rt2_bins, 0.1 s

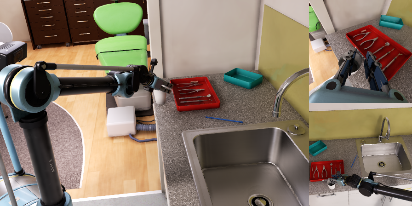R 141 718 89, -9 81 -58, 99 1 -13, 32. Camera 1026 -324 752, -59 65 -48, 76 65 -6

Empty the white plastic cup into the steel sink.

0 128 128 128 128 128 128 225
